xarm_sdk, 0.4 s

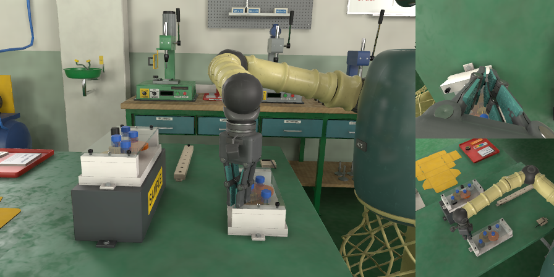R 622 276 944, -1 0 -100, 77 -63 0, 8. Base. Camera 761 1029 1271, -9 -97 -25, -100 8 2
arm.set_servo_cartesian([622.4, 275.6, 943.9, -179.8, 0.4, 50.6])
arm.set_gripper_position(61)
base.move(0.0, 0.0, 0.0)

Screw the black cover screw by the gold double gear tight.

arm.set_servo_cartesian([625.5, 270.1, 944.7, -179.8, 0.3, 11.8])
arm.set_gripper_position(0)
